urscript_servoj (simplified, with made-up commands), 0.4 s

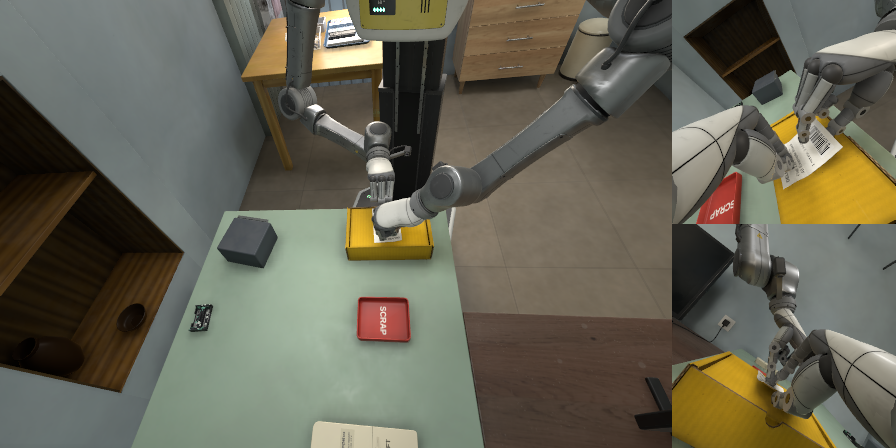R joints 12 19 -69 94 -71 -53 97, 498 56 92, 69 21 -69, 66 20 72, 11, tips 15 30 134, 17 68 136, 7 48 76, -11 45 67. L joints 77 45 -122 96 13 5 67, 555 75 80, -8 -7 -99, -28 96 -5, 0, tips 18 -45 133, 18 -54 135, 7 -48 68, -11 -47 60. Torso joints 848. Base. Camera 988 182 715, -53 -31 -79, -33 93 -14
right: servoj([0.2110, 0.3325, -1.2122, 1.6474, -1.2350, -0.9238, 1.6868])
right: rq_move(227)
right: set_thumb([0.015, 0.030, 0.134])
right: set_index([0.017, 0.068, 0.136])
right: set_middle([0.007, 0.048, 0.076])
right: set_ring([-0.011, 0.045, 0.067])
left: servoj([1.3434, 0.7899, -2.1335, 1.6771, 0.2216, 0.0936, 1.1748])
left: rq_move(255)
left: set_thumb([0.018, -0.045, 0.133])
left: set_index([0.018, -0.054, 0.135])
left: set_middle([0.007, -0.048, 0.068])
left: set_ring([-0.011, -0.047, 0.060])
set_torso([0.848])
set_base([0.000, 0.000, 0.0000])

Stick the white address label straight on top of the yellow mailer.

right: servoj([0.2014, 0.3376, -1.2153, 1.6616, -1.2373, -0.9273, 1.6804])
right: rq_move(219)
right: set_thumb([0.015, 0.027, 0.134])
right: set_middle([0.006, 0.048, 0.078])
right: set_ring([-0.011, 0.044, 0.070])
left: servoj([1.3269, 0.7838, -2.1270, 1.6624, 0.2207, 0.0991, 1.1671])
left: set_thumb([0.022, -0.075, 0.118])
left: set_index([0.025, -0.022, 0.117])
left: set_middle([0.007, -0.049, 0.068])
set_base([0.000, 0.000, 0.0002])
